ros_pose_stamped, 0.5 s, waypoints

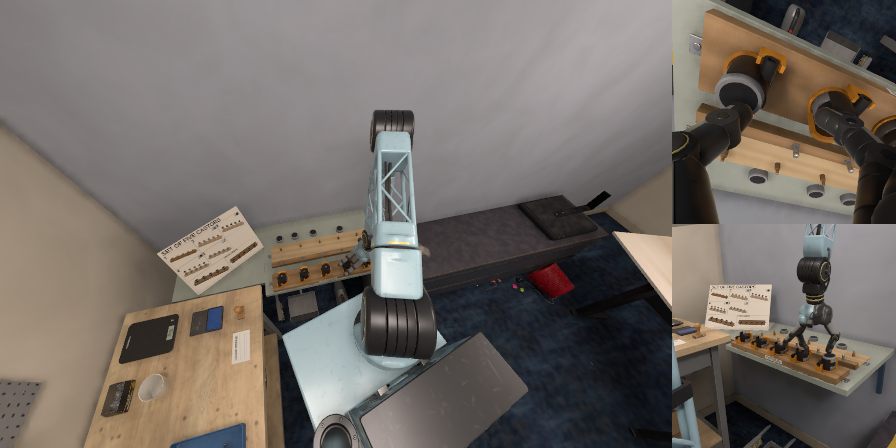R 468 -229 965, 19 1 -98, -10 99 -1, 60, tips 0 -43 176, 30 125 157, 0 41 178, -30 119 162. Base. Camera 8 169 2048, 54 -28 -79, -47 -89 0
pose: {position: {x: 0.4682, y: -0.2291, z: 0.9647}, orientation: {x: -0.052, y: 0.994, z: -0.002, w: 0.095}}
gripper: {position: 0.0602}
thumb: {thumb_x: 0.0000, thumb_y: -0.0430, thumb_z: 0.1761}
index: {index_x: 0.0303, index_y: 0.1249, index_z: 0.1568}
middle: {middle_x: 0.0000, middle_y: 0.0405, middle_z: 0.1782}
ring: {ring_x: -0.0303, ring_y: 0.1187, ring_z: 0.1623}
base: {forward: 0.0000, left: 0.0000, turn_left: 0.000}

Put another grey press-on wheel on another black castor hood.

pose: {position: {x: 0.5531, y: -0.2361, z: 0.9891}, orientation: {x: 0.032, y: 0.995, z: -0.002, w: 0.098}}
gripper: {position: 0.0603}
thumb: {thumb_x: 0.0000, thumb_y: -0.0429, thumb_z: 0.1766}
index: {index_x: 0.0303, index_y: 0.1249, index_z: 0.1571}
middle: {middle_x: 0.0000, middle_y: 0.0403, middle_z: 0.1782}
ring: {ring_x: -0.0303, ring_y: 0.1243, ring_z: 0.1570}
